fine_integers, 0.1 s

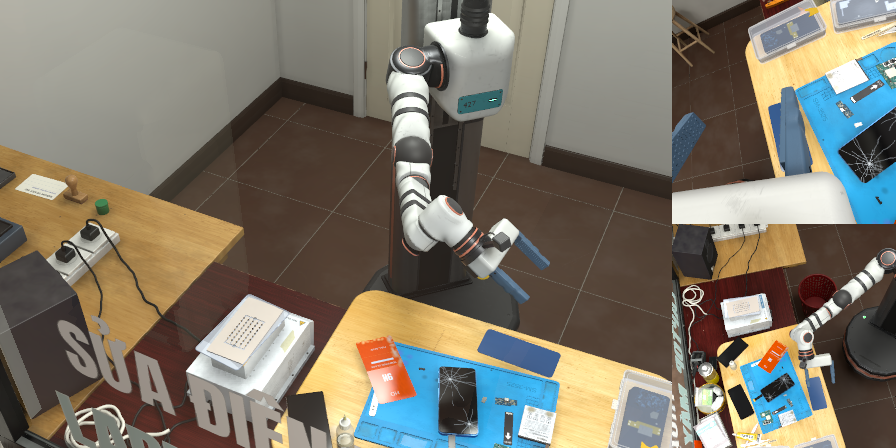R 702 -182 1001, 62 55 -56, 66 -75 0, 96. Camera 1647 -822 2098, -73 22 -64, 30 95 -2
70171,-18223,100068,-23546,-8820,-12531,9600

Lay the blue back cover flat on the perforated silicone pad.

70230,-18206,98482,-23546,-8820,-12541,9600
